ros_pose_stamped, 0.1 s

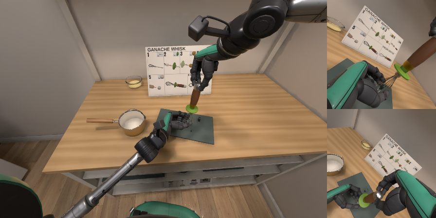R 460 -49 296, -4 3 -100, 92 38 -3, 16, tips 14 29 124, 24 61 125, 6 58 124, -10 43 56, -22 42 51. L 454 -37 119, 39 -89 -25, -92 -40 1, 21, tips 14 -27 124, 21 -61 125, 4 -63 126, -12 -58 122, -28 -59 109. Base. Head 9 41. Camera 119 12 521, 69 11 -72, 15 -99 -1
right_pose: {position: {x: 0.4600, y: -0.0489, z: 0.2965}, orientation: {x: -0.555, y: -0.832, z: 0.000, w: 0.025}}
right_gripper: {position: 0.0156}
right_thumb: {thumb_x: 0.0137, thumb_y: 0.0287, thumb_z: 0.1239}
right_index: {index_x: 0.0237, index_y: 0.0608, index_z: 0.1253}
right_middle: {middle_x: 0.0056, middle_y: 0.0577, middle_z: 0.1245}
right_ring: {ring_x: -0.0101, ring_y: 0.0432, ring_z: 0.0559}
right_little: {little_x: -0.0218, little_y: 0.0416, little_z: 0.0509}
left_pose: {position: {x: 0.4541, y: -0.0371, z: 0.1186}, orientation: {x: 0.663, y: -0.432, z: 0.510, w: 0.336}}
left_gripper: {position: 0.0206}
left_thumb: {thumb_x: 0.0144, thumb_y: -0.0269, thumb_z: 0.1237}
left_index: {index_x: 0.0206, index_y: -0.0614, index_z: 0.1253}
left_middle: {middle_x: 0.0044, middle_y: -0.0635, middle_z: 0.1257}
left_ring: {ring_x: -0.0123, ring_y: -0.0576, ring_z: 0.1216}
left_little: {little_x: -0.0280, little_y: -0.0586, little_z: 0.1090}
base: {forward: 0.0000, left: 0.0000, turn_left: 0.000}
head: {pan: 0.151, tilt: 0.720}

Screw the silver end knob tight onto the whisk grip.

right_pose: {position: {x: 0.4613, y: -0.0488, z: 0.2962}, orientation: {x: -0.728, y: -0.686, z: 0.003, w: 0.022}}
right_gripper: {position: 0.0007}
right_thumb: {thumb_x: 0.0177, thumb_y: 0.0471, thumb_z: 0.1181}
right_index: {index_x: 0.0219, index_y: 0.0499, index_z: 0.1215}
right_middle: {middle_x: 0.0054, middle_y: 0.0502, middle_z: 0.1209}
right_ring: {ring_x: -0.0102, ring_y: 0.0435, ring_z: 0.0556}
right_little: {little_x: -0.0214, little_y: 0.0416, little_z: 0.0509}
left_pose: {position: {x: 0.4542, y: -0.0368, z: 0.1188}, orientation: {x: 0.664, y: -0.431, z: 0.510, w: 0.336}}
left_gripper: {position: 0.0054}
left_thumb: {thumb_x: 0.0149, thumb_y: -0.0522, thumb_z: 0.1149}
left_index: {index_x: 0.0198, index_y: -0.0494, index_z: 0.1215}
left_middle: {middle_x: 0.0048, middle_y: -0.0481, middle_z: 0.1174}
left_ring: {ring_x: -0.0127, ring_y: -0.0569, ring_z: 0.1216}
left_little: {little_x: -0.0279, little_y: -0.0586, little_z: 0.1090}
base: {forward: 0.0000, left: -0.0001, turn_left: 0.000}
